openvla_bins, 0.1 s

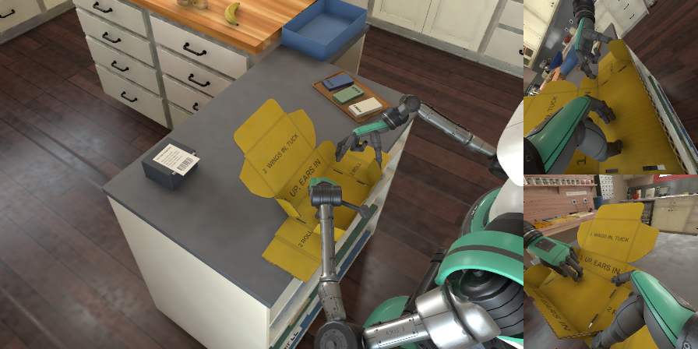R 287 -37 1295, -19 97 15, -96 -21 19, 96, tips 15 -12 122, 24 106 124, 6 106 125, -10 40 66, -21 39 59. L 165 92 1227, -16 58 80, -33 73 -60, 38, tips 16 -20 125, 24 -73 125, 6 -74 125, -10 -40 66, -21 -39 60. Base. Camera 1871, 0 -65 -76

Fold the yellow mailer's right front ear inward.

119 131 123 128 128 128 255 128 128 128 128 128 128 128 128 128 128 128 128 128 128 128 128 128 128 128 128 128 126 128 128 128 128 127 128 128 128 128 128 128 128 128 128 128 128 128 128
